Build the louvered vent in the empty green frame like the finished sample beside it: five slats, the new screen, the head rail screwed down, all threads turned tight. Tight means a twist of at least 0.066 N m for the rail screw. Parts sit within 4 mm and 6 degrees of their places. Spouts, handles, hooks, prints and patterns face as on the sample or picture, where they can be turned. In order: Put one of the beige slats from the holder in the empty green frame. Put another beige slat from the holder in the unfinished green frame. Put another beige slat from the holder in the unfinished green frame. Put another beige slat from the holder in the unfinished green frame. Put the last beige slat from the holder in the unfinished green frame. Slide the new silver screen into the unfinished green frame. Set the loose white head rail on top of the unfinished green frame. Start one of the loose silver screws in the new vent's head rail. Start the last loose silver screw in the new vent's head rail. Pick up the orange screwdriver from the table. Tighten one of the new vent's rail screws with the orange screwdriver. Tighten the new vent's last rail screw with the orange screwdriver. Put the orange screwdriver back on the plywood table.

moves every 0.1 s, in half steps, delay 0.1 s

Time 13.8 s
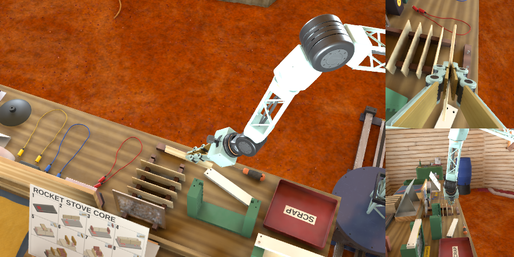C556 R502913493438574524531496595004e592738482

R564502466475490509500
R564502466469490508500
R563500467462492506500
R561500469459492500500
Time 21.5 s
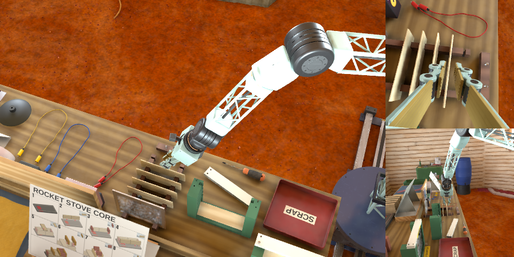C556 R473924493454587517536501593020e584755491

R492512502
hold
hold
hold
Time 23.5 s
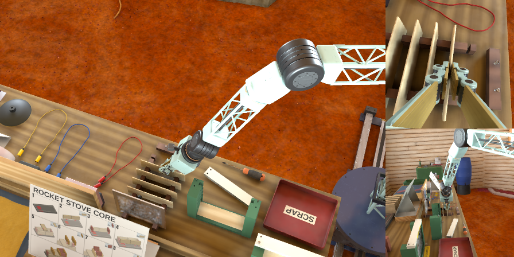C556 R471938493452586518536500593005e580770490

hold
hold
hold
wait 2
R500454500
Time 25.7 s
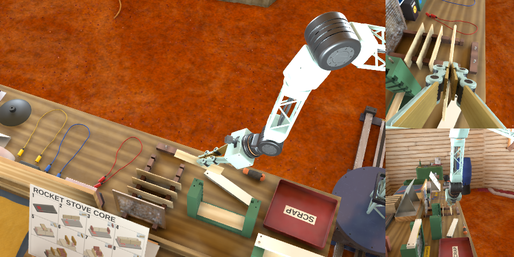C556 R513909486430570514527508596004e594735480

R562490473460492502500
R556492474457492499500
R552492477456492497500
R550492477456492495500
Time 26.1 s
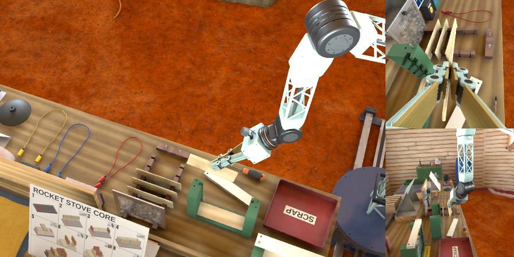C556 R524907481428570494523531592004e594731488

R547492478458494492500
R543494479457496491500
R541496479457494491500
R533504471461494492500
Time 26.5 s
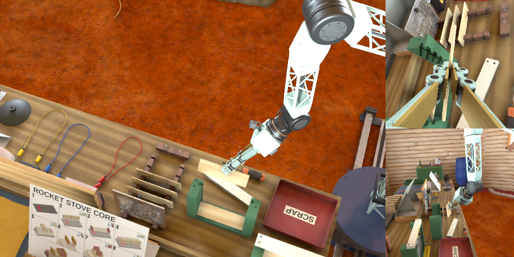C556 R535905476432567471524558578004e593730499

R525522452470494494500
R517532443481496496500
R508526460
R503512483
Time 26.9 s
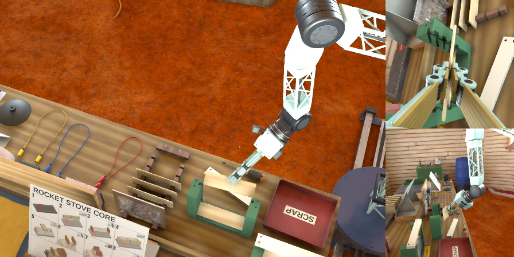C556 R540910466436564457525570567004e589737503

hold
R498500500
hold
hold
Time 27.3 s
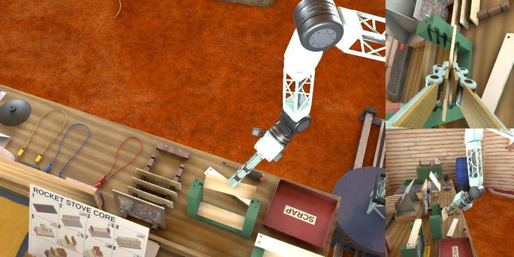C556 R540910465436563457525570566004e589739501

R497506495
R493512487498500502500
R492516483
R493514487
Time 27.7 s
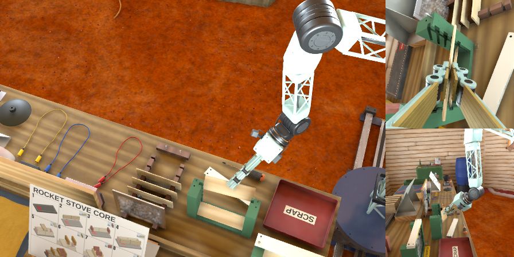C556 R539912463436563456524571566004e588740500

R494510491
R492510493500502500500
R494512491500504502500
R493514487503504504500
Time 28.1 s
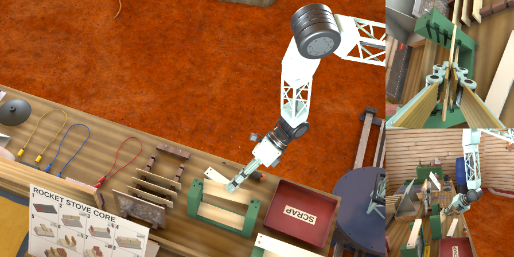C556 R538914461436563456524571566004e587743498

R492518483
R490520480500500500500
R490520482500504502500
R492522479501506506500
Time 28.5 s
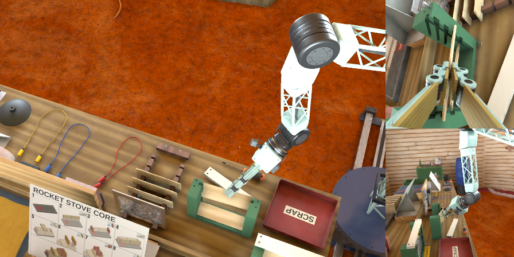C556 R538918458434562458524571566004e586748492

R488528472
R487536466
R486538464500500500500
R486538464
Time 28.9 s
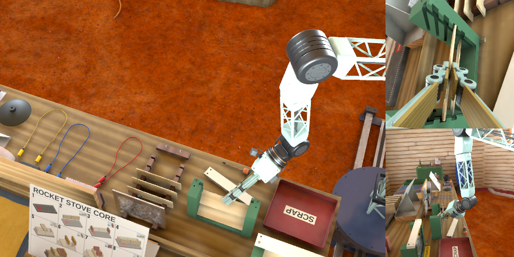C556 R536925451431560460524571566004e585755484

R490530471
R494516483
R496508493
hold
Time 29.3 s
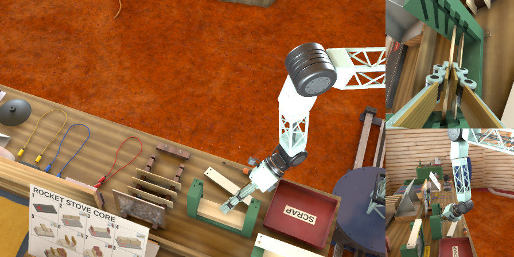C556 R534930446430560461524571566004e585761478

hold
hold
R500500500500500500510
R500500500500500500506
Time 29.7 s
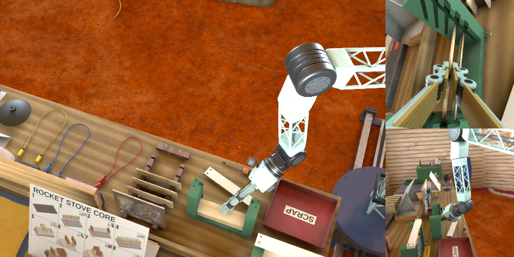C556 R534930446431560460524571566004e585762478

hold
hold
hold
hold
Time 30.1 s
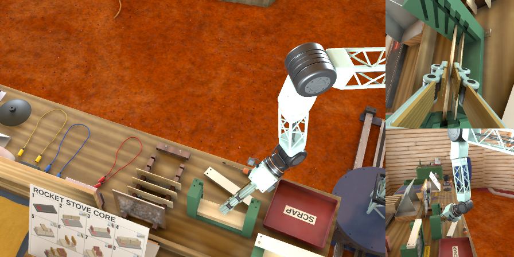C556 R533930446431560460524571566012e585762478

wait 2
R522472526500500500508
R542444555
R548426572502500500500
R537434568505500497500
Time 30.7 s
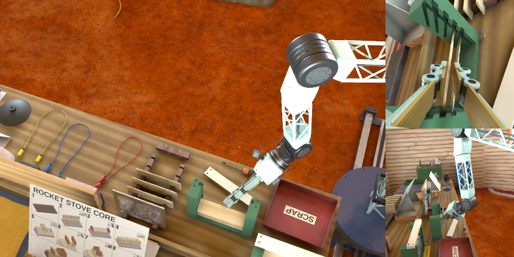C556 R539923454430560461524571566020e585756482

R512450557514500499500
R493466544525500503500
R480484531534500505500
R474490522537500509500
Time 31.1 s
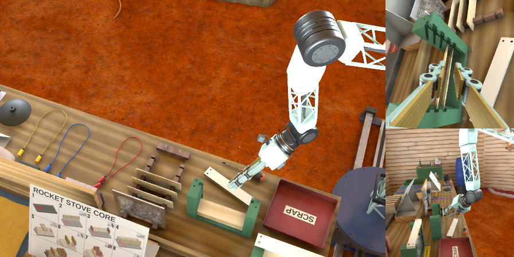C556 R541914465430564468523562575020e589743490

R469492519539502508500
R463496518540504508500
R461494518540506508500
R457496519540506506500
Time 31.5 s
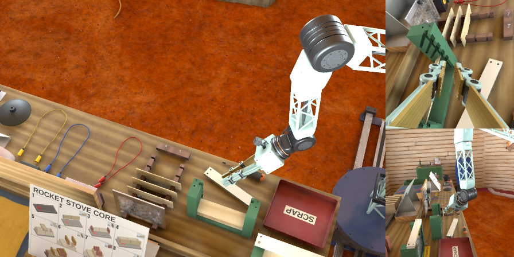C556 R534912469426566485520542588020e592739482

R453498522540508504500
R451496520539508502500
R450496523541510500500
R444496524540512498500
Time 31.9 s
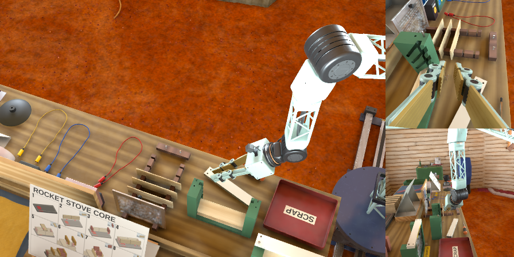C556 R524912474424565505522518596020e594739473

R438496525538516494500
R432496528535518491500
R433496530530518488500
R431496531523520485500
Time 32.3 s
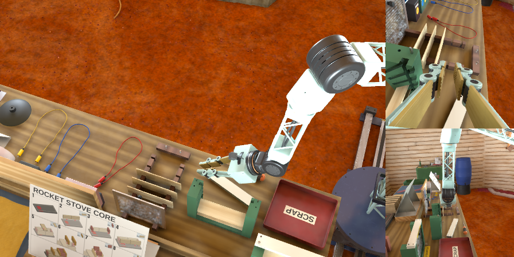C556 R510911479429565528531492595020e596741465

R428496529513520483500
R424498528505518483500
R424498528499514484500
R425502524492510483500
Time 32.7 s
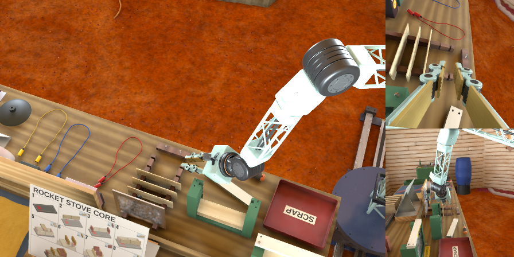C556 R495911486443570542541480589020e594745466

R430506517487506484500
R432510508483502485500
R435512501479498488500
R438516495476494491500
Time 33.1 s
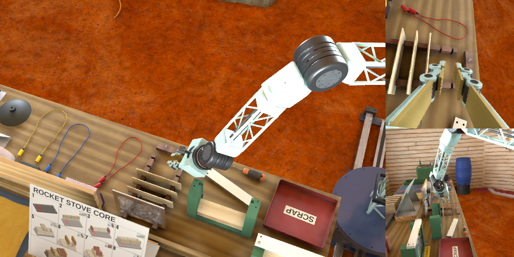C556 R481913488455581538544482588020e589751474

R438524488474492493500
R439534484475490497500
R445552481480490500500
R459562488484490501500
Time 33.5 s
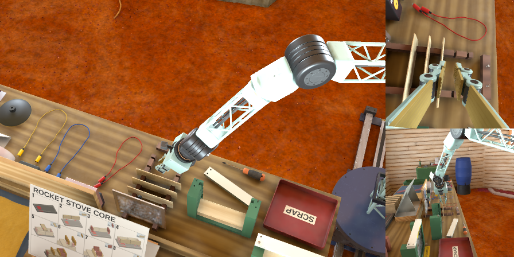C556 R469919486459588523539494592020e585758483

R478546494
R492520500
hold
hold
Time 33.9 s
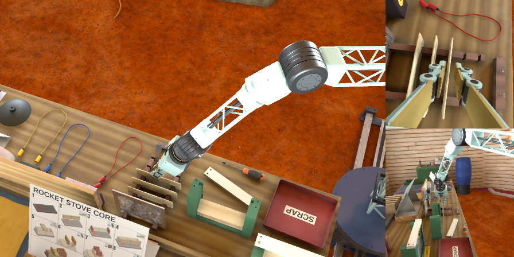C556 R464927484458589517536499593020e582768486

hold
hold
hold
R500524500
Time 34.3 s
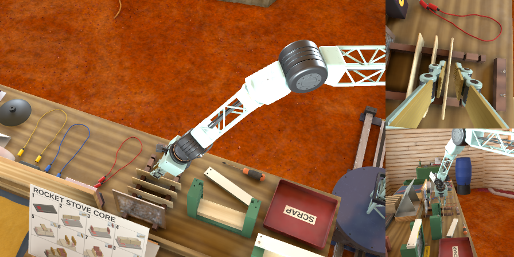C556 R464927484458589517536499593020e582767486

R500544498498500498500
R500558498
R500550500
R500530500
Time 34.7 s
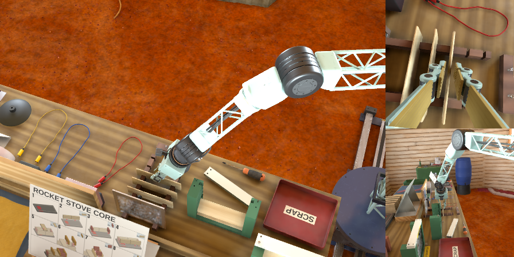C556 R465936484459590516536500593020e580774486

R500514500
hold
hold
R500500500500500500480
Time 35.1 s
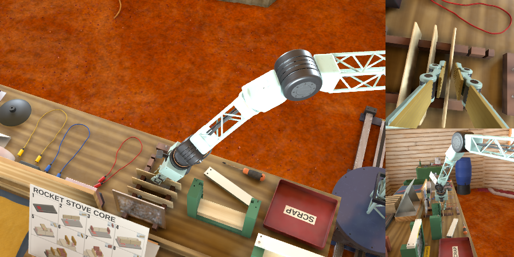C556 R464938484458589516536500593020e580777486

hold
hold
hold
hold
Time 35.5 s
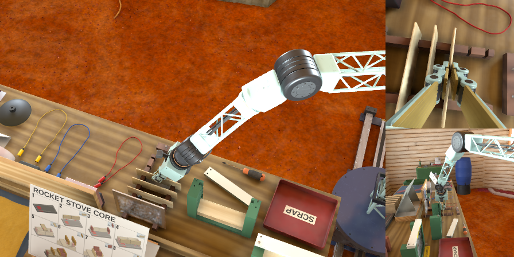C556 R464938484458589516536500593005e580777486

hold
hold
hold
R500454500
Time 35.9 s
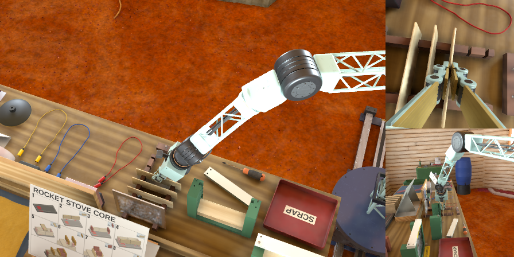C556 R464938484458589516536500593004e580777486

R500410502
R512388510500500500500
R523408522504504501500
R532442534511506502500
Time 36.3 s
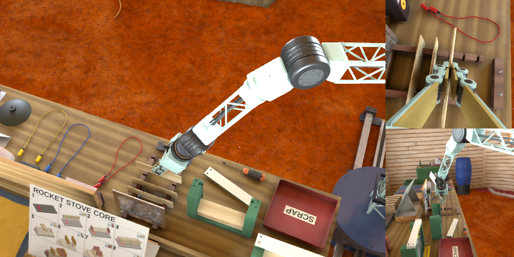C556 R465923485457589516536501593004e582764487

R539464539517508503500
R541480540522508506500
R545484538522506508500
R547482531520506510500
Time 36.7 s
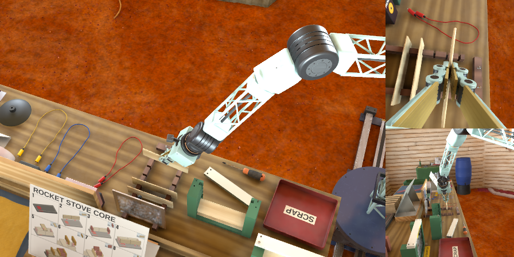C556 R474914493454585527539493592004e586752486

R550486522517504511500
R550486512515500511500
R552482506511496512500
R556484494507494513500
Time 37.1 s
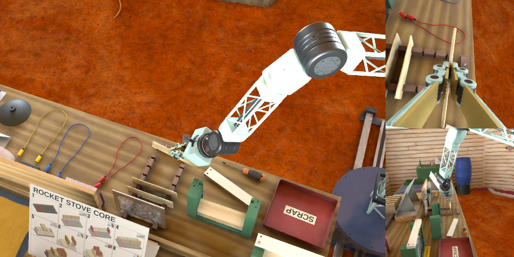C556 R484911497446577535540487591004e589746482

R556484484501492514500
R559484478497490513500
R558486476490488510500
R558486474484488510500
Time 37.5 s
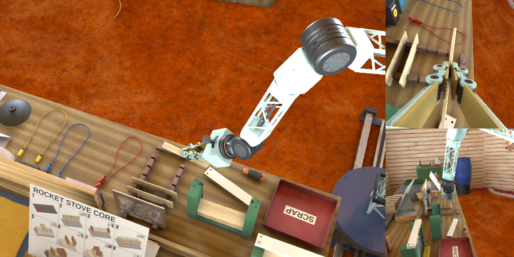C556 R496908494436571530535492593004e593739479

R560484473477488507500
R558486474473488506500
R558486474468488505500
R560486473462488502500
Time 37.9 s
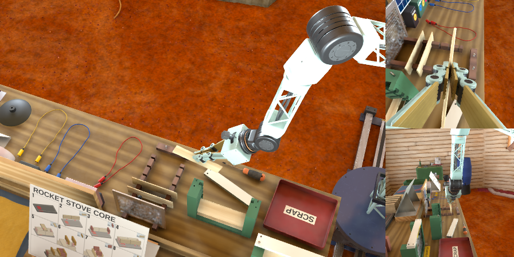C556 R509904488429570513527509596004e595731482

R556486474459490498500
R552488477458490496500
R550488477460492494500
R548488478458492492500
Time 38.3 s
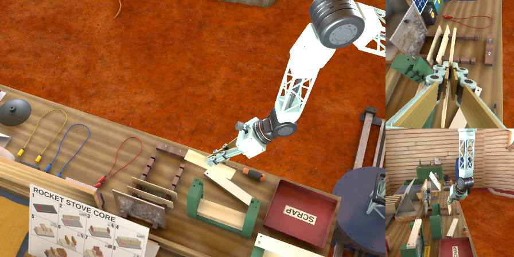C556 R521901482429570491522535591004e597726492

R547488480459492488500
R543488481459492488500
R541490481460492486500
R538492478460492486500
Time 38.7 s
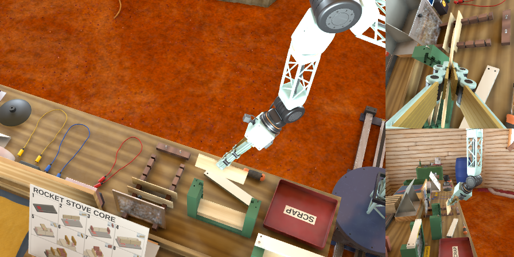C556 R531898477435569469523557579004e597722503

R531510463467492487500
R523528444476494493500
R512530449487496497500
R502518471
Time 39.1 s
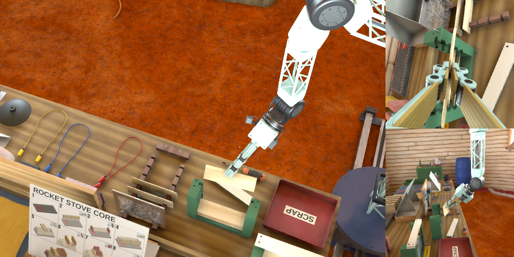C556 R537901468442566453526570567004e594726509

R499506494498500500500
hold
hold
R500498500
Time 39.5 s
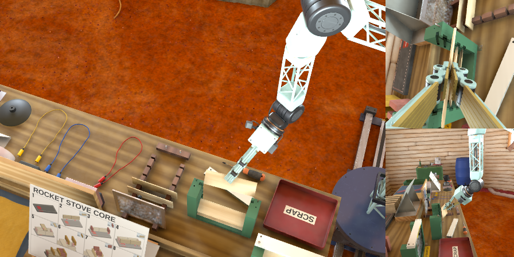C556 R537903466442565452525571566004e593730507

hold
hold
hold
R498500500
hold
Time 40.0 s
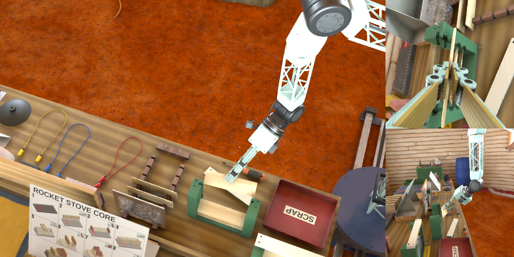C556 R537903466441565452525571566004e593730507

hold
R499506494
R498514488
R495518485
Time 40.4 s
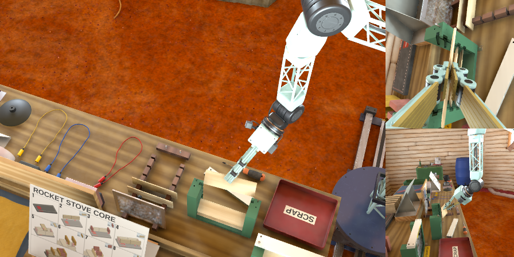C556 R537903465441565452525571566004e592730506

R495514487
R494510491500500502500
R492510493
R494512491500502502500
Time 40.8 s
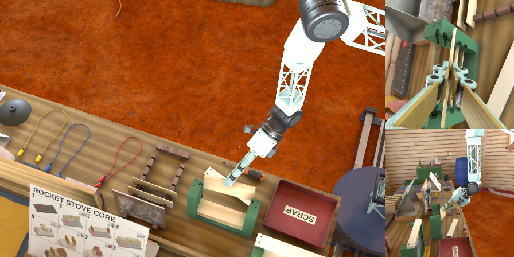C556 R536906463441565452525571566004e591733504

R495514487503504504500
R494518483
R492520479
R492520481500502500500
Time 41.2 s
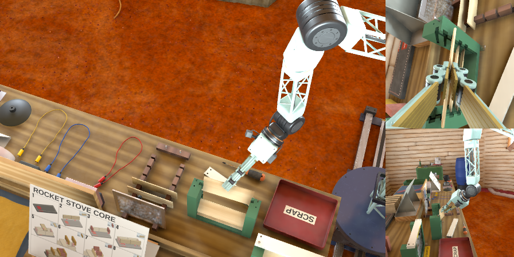C556 R535909460438564455524571566004e590737499

R492520481501504504500
R490530473501504504500
R489536466500502500500
R488538462
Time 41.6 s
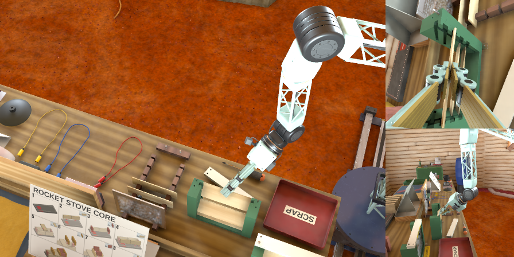C556 R534914455436563456525571566004e588743493

R488538464
R492532471
R494518483500500502500
R498508492
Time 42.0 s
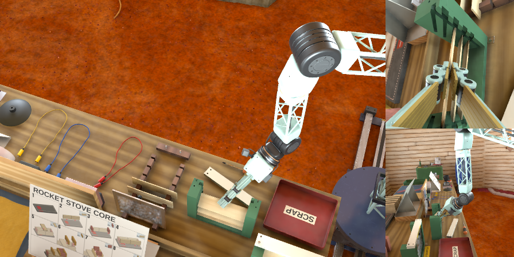C556 R531922448436563456525571566004e587750486

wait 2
R500500500
hold
R500500500500500500510
R500500500500500500506
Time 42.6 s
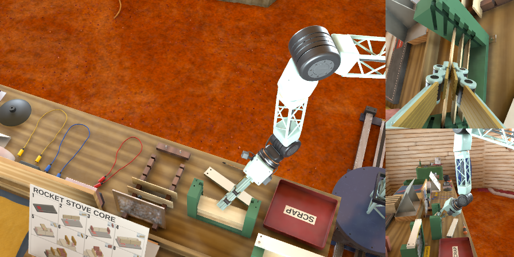C556 R531923447436563456525571566004e586752484

hold
hold
hold
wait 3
R522470528500500500508
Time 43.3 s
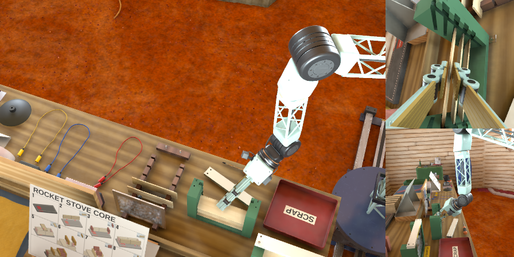C556 R531923447436563456525571566012e586752484

R543440559
R547422578502500498500
R532432575505500497500
R508452558517500503500
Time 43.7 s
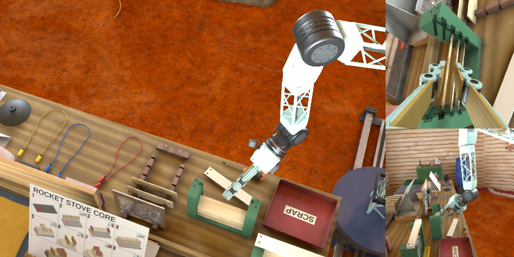C556 R538913457436563457525570566020e589741493

R489470543528500508500
R471486528535502509500
R464492526539504510500
R462494522541504512500
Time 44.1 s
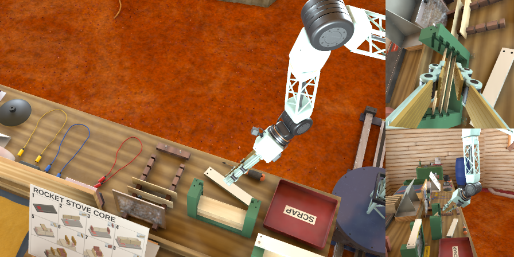C556 R537906466434566465522562575020e593731494

R455498522541506512500
R452498522541508510500
R450498523541508510500
R446498524542510508500
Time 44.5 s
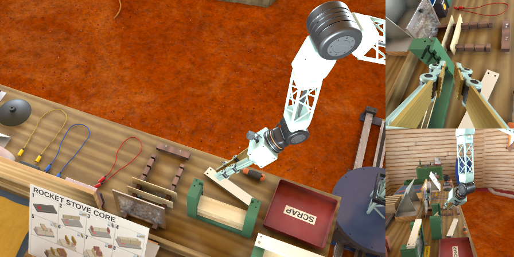C556 R527905472427567487519539590020e595730484

R442500524542512506500
R440498525541514502500
R436500528541516500500
R433498530538518496500
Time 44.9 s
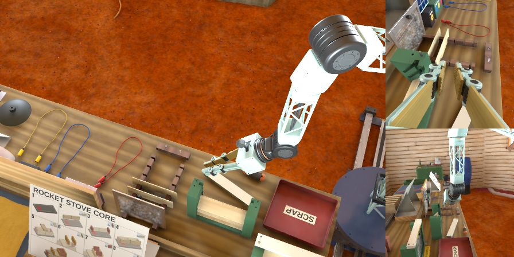C556 R515905477425565509523513596020e597733474

R431498531535520493500
R429498531529520490500
R428500529522522487500
R430502527514520487500
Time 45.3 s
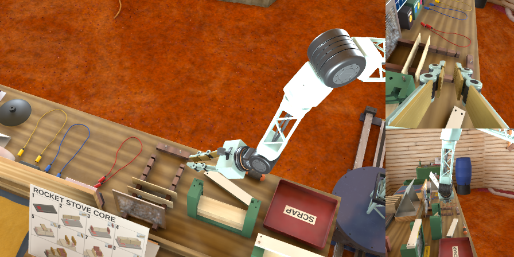C556 R501905483431564533534489593020e596739468

R431504521505518485500
R432506518501516484500
R434508508495512485500
R438514498489506484500
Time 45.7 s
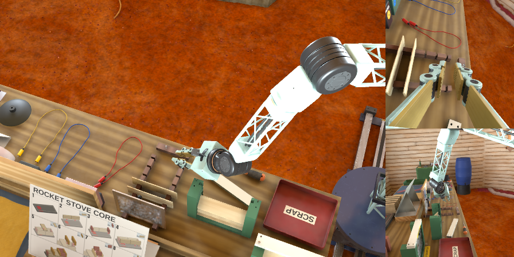C556 R486906488445570546545478587020e592747469

R439516490485502485500
R443522481479498486500
R447526472477496486500
R448528464473492489500
